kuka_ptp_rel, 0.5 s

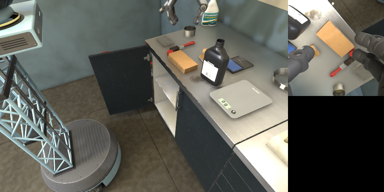R joints 29 42 21 90 -17 53 -137, 765 -182 1179, -2 1 -100, -71 71 2, 65, tips 0 -50 176, 30 39 178, 0 39 178, -30 120 161. Torso joints 725. Camera 336 -832 1505, 21 66 -72, 92 -38 -8

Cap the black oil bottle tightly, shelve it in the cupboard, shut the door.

PTP_REL {A1 -9.20, A2 3.67, A3 1.61, A4 -0.94, A5 -3.40, A6 -1.29, A7 -2.65}
GRIP(53.7)
SET_thumb({thumb_x 0.0, thumb_y 5.0, thumb_z 0.1})
SET_index({index_x 0.0, index_y -0.2, index_z 0.1})
SET_middle({middle_x 0.0, middle_y -0.2, middle_z 0.1})
SET_ring({ring_x 0.0, ring_y 0.7, ring_z 0.2})
